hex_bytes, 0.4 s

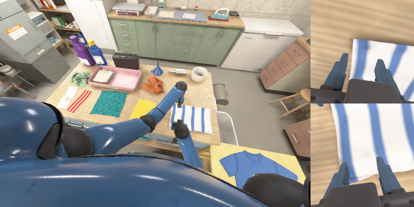R 165 728 276, 12 85 52, 98 0 -21, 53. L 164 728 440, 0 100 1, 98 0 -21, 52. Base. Camera 779, 0 85 53, 100 0 0

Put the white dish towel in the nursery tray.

81B78686E80285F8086E788C8E98968037EB80069C800800800
